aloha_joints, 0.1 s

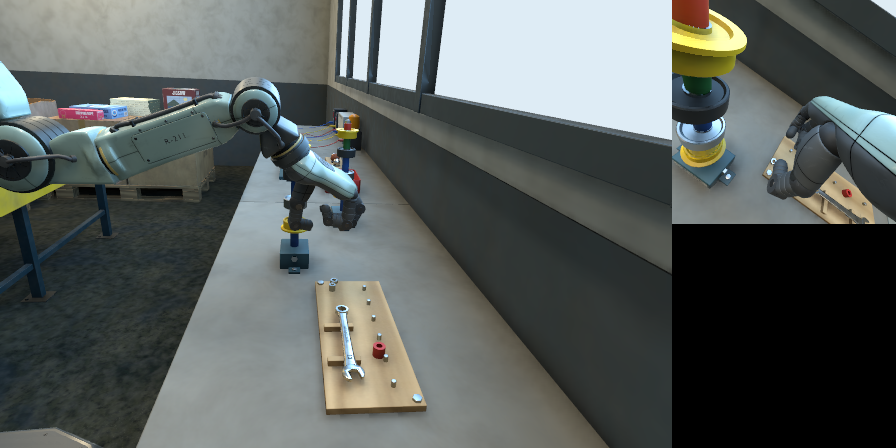R joints 5 23 87 12 -75 -5, 725 15 112, -2 14 -99, 100 6 -1, 27, tips 22 25 128, 22 90 132, 8 52 89, -13 48 80. Torso joints 678. Camera 621 -691 394, 16 92 -35, 99 -16 5
[0.082, 0.409, 1.517, 0.203, -1.307, -0.086, 0.23, 0.022, 0.025, 0.128, 0.022, 0.090, 0.132, 0.008, 0.052, 0.089, -0.013, 0.048, 0.080, 0.678]

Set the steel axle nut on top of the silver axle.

[0.096, 0.437, 1.389, 0.251, -1.229, -0.281, 0.21, 0.022, 0.028, 0.128, 0.022, 0.088, 0.133, 0.008, 0.052, 0.087, -0.013, 0.048, 0.078, 0.678]
